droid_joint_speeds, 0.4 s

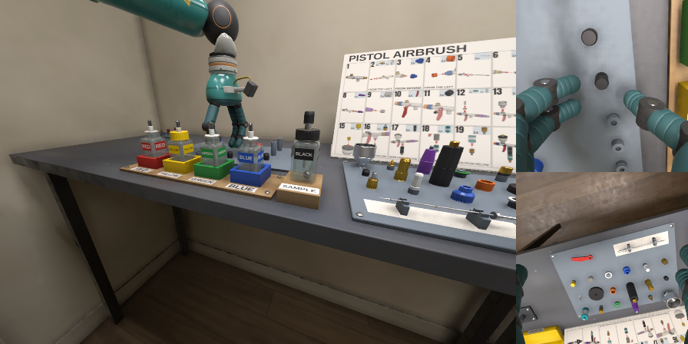R joints 147 71 -74 120 129 -98 -5, 352 -119 260, 0 0 -100, 0 100 0, 126, tips 0 -75 146, 12 74 147, -12 74 147. L joints 124 95 -100 111 -78 76 -141, 472 351 43, -1 0 -100, -100 1 1, 37, tips 0 27 145, 12 -26 147, -12 -26 147. Torso joints 360. Base. Head 34 20. Camera 169 52 122, 77 53 -35, 56 -83 0

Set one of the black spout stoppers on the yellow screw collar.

[0.00, 0.00, 0.00, 0.00, 0.00, 0.00, 0.00, 0.00, 0.000, 0.000, 0.000, 0.000, 0.000, 0.000, 0.000, 0.000, 0.000, -0.08, -0.03, -0.02, 0.00, -0.05, -0.10, 0.02, 0.85, 0.000, -0.016, -0.001, 0.000, 0.015, 0.000, 0.000, 0.013, 0.000, 0.000, 0.000, 0.000, 0.000, 0.00, 0.00]
